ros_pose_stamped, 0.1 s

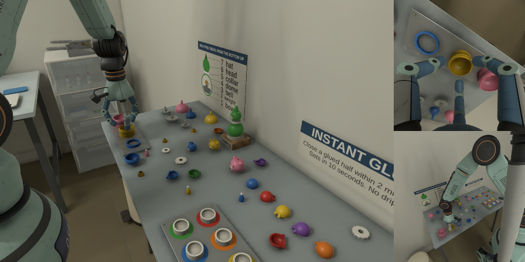R 271 312 861, 0 0 -100, -2 100 0, 53, tips 0 -35 146, 29 17 146, -29 17 146. Base. Camera 145 -501 1239, 38 79 -47, 89 -45 -4
pose: {position: {x: 0.2707, y: 0.3123, z: 0.8605}, orientation: {x: 0.010, y: -1.000, z: 0.002, w: 0.002}}
gripper: {position: 0.0526}
thumb: {thumb_x: 0.0000, thumb_y: -0.0348, thumb_z: 0.1462}
index: {index_x: 0.0295, index_y: 0.0170, index_z: 0.1459}
middle: {middle_x: -0.0295, middle_y: 0.0170, middle_z: 0.1457}
base: {forward: 0.0000, left: 0.0000, turn_left: 0.000}

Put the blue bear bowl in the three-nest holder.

pose: {position: {x: 0.2673, y: 0.2863, z: 0.8658}, orientation: {x: 0.043, y: -0.999, z: 0.002, w: 0.002}}
gripper: {position: 0.0591}
thumb: {thumb_x: 0.0000, thumb_y: -0.0369, thumb_z: 0.1469}
index: {index_x: 0.0327, index_y: 0.0188, index_z: 0.1470}
middle: {middle_x: -0.0327, middle_y: 0.0186, middle_z: 0.1469}
